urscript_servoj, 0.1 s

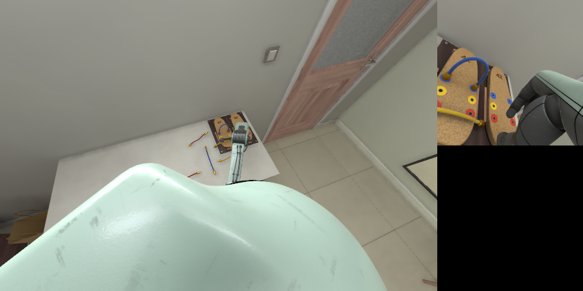R joints -33 5 103 -8 -62 -3, 562 298 930, 22 -5 -97, 81 56 15, 16, tips 19 31 148, 20 80 150, 8 53 90, -13 48 80. Torso joints 758. Base. Head 43 60. Camera 79 45 1721, 37 34 -87, 68 -74 0
servoj([-0.5809, 0.0875, 1.7915, -0.1319, -1.0770, -0.0534])
rq_move(219)
set_thumb([0.019, 0.031, 0.148])
set_index([0.020, 0.080, 0.150])
set_middle([0.008, 0.053, 0.090])
set_ring([-0.013, 0.048, 0.080])
set_torso([0.758])
set_base([0.000, 0.000, 0.0000])
set_head([0.7425, 1.0491])

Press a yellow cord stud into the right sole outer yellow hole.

servoj([-0.5711, 0.0490, 1.7384, -0.0708, -0.8769, -0.2686])
set_index([0.020, 0.081, 0.151])
set_middle([0.008, 0.053, 0.089])
set_ring([-0.013, 0.048, 0.079])
set_base([0.000, 0.000, -0.0003])
